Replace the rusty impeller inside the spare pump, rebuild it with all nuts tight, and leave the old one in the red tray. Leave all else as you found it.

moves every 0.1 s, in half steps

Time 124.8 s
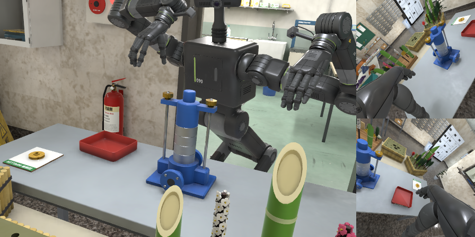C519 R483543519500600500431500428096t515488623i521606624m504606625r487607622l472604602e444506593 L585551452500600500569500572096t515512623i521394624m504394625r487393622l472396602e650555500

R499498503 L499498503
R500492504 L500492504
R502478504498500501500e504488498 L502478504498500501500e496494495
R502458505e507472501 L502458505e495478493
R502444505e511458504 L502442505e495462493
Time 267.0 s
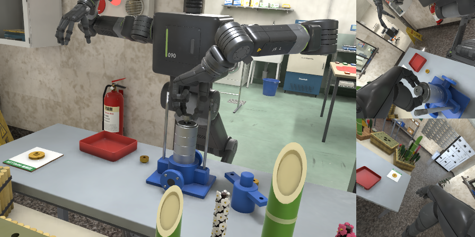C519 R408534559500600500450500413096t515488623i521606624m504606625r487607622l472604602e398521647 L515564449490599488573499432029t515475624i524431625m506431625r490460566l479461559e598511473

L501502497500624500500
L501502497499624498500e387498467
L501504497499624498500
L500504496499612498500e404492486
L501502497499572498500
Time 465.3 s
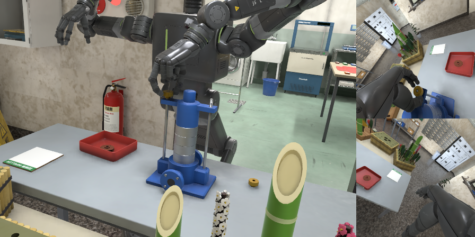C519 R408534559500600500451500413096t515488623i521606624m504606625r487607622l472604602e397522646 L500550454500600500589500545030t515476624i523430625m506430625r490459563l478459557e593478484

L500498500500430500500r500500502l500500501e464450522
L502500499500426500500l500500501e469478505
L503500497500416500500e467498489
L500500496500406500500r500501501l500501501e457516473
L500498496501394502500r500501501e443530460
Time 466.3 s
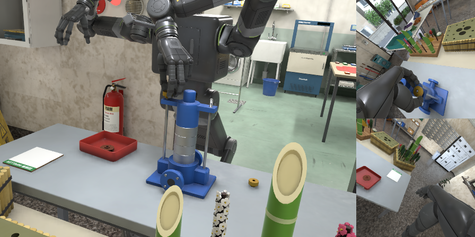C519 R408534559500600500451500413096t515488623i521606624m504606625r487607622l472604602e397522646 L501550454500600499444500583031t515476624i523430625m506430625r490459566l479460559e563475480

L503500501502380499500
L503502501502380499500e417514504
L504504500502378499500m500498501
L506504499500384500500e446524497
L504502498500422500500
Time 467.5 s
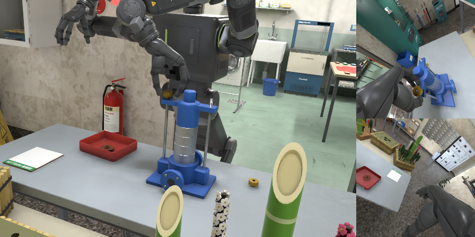C519 R408534559500600500451500413096t515488623i521606624m504606625r487607622l472604602e397522646 L501551454501600500400501491031t515476624i523430625m506430625r490460566l479461560e543480479

L502500499500504500500m500505500
L503500501500508500500t500496500i500504500m500505500
L503498501500524500500t500501500i500504500m500505500
L504498498501542502500i500504500
L504498498499574503500t500499500i500499500m500501499
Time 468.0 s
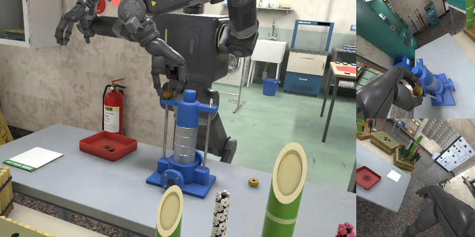C519 R408534559500600500451500413096t515488623i521606624m504606625r487607622l472604602e397522646 L501551454500600500400500506023t515474624i524436625m506437626r490460566l479461560e544479479

L502500499499600503500t501491498i500502499m500504498r500500499l500500499e543470509
L500498500500616500500t501482496i499505498m500507497r500500497l501500497
L502498499499618498500t501478493i499509497m500510496
L504498498500618500500t500480494r500500497e596508486
L504498498500620500500i499509498m499511496r500500497l501499497
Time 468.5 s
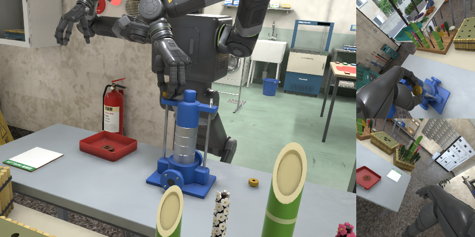C519 R408534559500600500451500413096t515488623i521606624m504606625r487607622l472604602e397522646 L500552454500600500444500583019t517471624i524437624m507437625r490460563l479461557e559475480

L504498498501618502500m499512495
L504498498500618500500t499480494i499508498r500500497e617528498
L504500498501618502500m500510496r500500497l500500498
L504500498500616500500
L504498498501608502500r500499497l500500498e596554505
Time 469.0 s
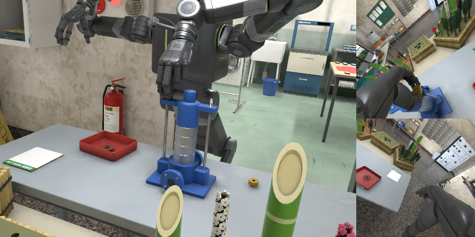C519 R408534559500600500451500413096t515488623i521606624m504606625r487607622l472604602e397522646 L500552454501600500540500592019t517471624i524438625m506437625r491460559l479460553e587484478

L504500498501600502500
L504500498501594502500
L503500497501592502500t498481494m500511495r499499499l500499499e539560494
L501498497501588502500e521572484
L501498497503588501500e505580476
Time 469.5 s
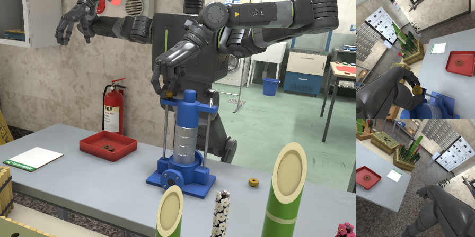C519 R408534559500600500451500413096t515488623i521606624m504606625r487607622l472604602e397522646 L500551454500600499594500534019t516471624i524438625m507437626r490458557l479459552e600497477

L503500497503592501500r500499499l500499499e484582470
Re503498501 L503500497502598499500e466576467
L503500497502606499500
L501500497502614499500
L501500497503618501500
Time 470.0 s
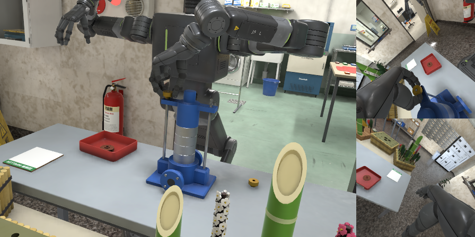C519 R408534559500600500451500413096t515488623i521606624m504606625r487607622l472604602e397522646 L501552454500600499588499452019t516471624i524437625m507436626r490458556l478459551e590512470

L502500499502620499500e394504473
L502500499502620499500e385488479
L502498499501620497500
L502500499501620497500e385490492
L500500500501616497500e399464505
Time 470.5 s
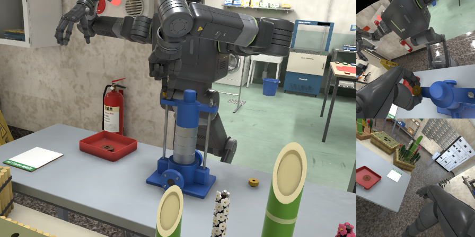C519 R408534559500600500451500413096t515488623i521606624m504606625r487607622l472604602e397522646 L501552454499600499517499401019t515471624i524438625m507436625r490458556l478459551e565512465

Re502500499 L500498500501608497500e412422519
L503498501501598497500e425404529
L503498501501568497500e448430525
hold
L503498501500508500500
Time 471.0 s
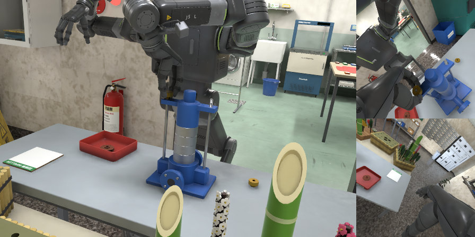C519 R408534559500600500451500413096t515488623i521606624m504606625r487607622l472604602e397522646 L501552454500600500444500417019t515471624i524438625m507437625r490458556l478459551e550497470

hold
L503498501t500482494i498507498m499511496r500499500
Lt500490497i499503499m499506498
L503498501500496500500t500498500i500501500m500501500r499500500
L501498502500490500500t500501500i501499500m500499500r500501500
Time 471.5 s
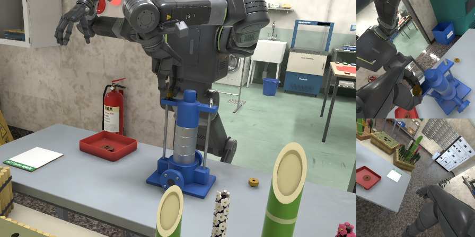C519 R408534558500600500451500413096t515488623i521606624m504606625r487607622l472604602e397522646 L501552454500600500444500417020t515472624i524438625m506436626r490457556l478459551e550497470

L500496500500482500500t500501500i500498500m501498500
L502496499500462500500t500501500i500498500m500498500e516500497
L502496499500426500500t500502500i500497500m500498500
L504496500500396500500t500504500i500496500m500497500e570494495
L504496500500382500500t500503500e597502496
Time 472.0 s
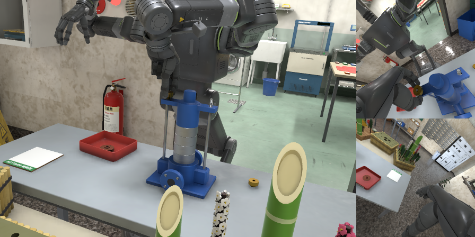C519 R408534559500600500451500413096t515488623i521606624m504606625r487607622l472604602e397522646 L500551454501600500486500401027t515475624i524434625m507433626r490458556l478459551e557497469

L504494500500380500500m500497500r500500502l500501501e609518495
L502496499499380503500i500499500r500501504l500501503
L502496499499380503500i500499500l501503504
L503496501499378503500t500499500r500501506l501501506e611484529
L503496501501380502500m499500499l500500504
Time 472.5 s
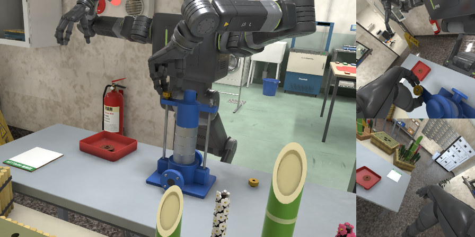C519 R408534558500600500451500413096t515488623i521606624m504606625r487607622l472604602e397522646 L501551454501600500577499436031t515477624i524431625m507430626r490459561l479461555e584498471

L501496502499384503500r500501504l500500503e580462541
L500498500499390503500r500500502l500500502
L500496500499402503500r500500502e532436543
L500498500501412502500l500500502
L500498500500418500500
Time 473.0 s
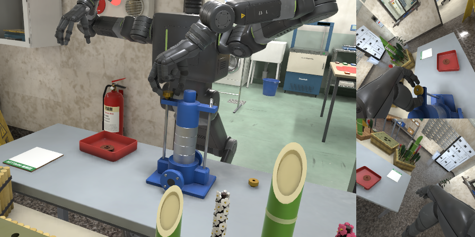C519 R408534559500600500451500413096t515488623i521606624m504606625r487607622l472604602e397522646 L501550454500600500598500518030t515476624i524431625m506430625r490459565l478461559e596486481

L500500500500422500500
L500498500500428500500e462430532
L500498500500428500500e466456517
L501500497500422500500e471486498
L500498496500412500500e464504483
